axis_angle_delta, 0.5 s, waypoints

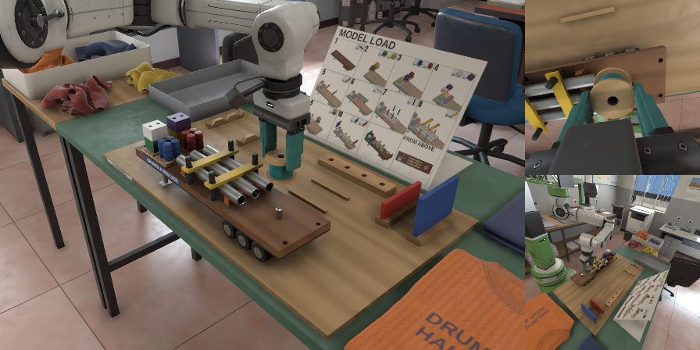R 666 -218 176, 0 0 -100, -31 -95 0, 54. Base. Camera -16 -607 606, 73 46 -51, 52 -85 -2

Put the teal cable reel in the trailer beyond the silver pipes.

position: -4.4 -2.0 -2.8; rotation: -0.31 0.92 -0.24 0.4; gripper: 4.5
base: 0.0 0.0 0.0
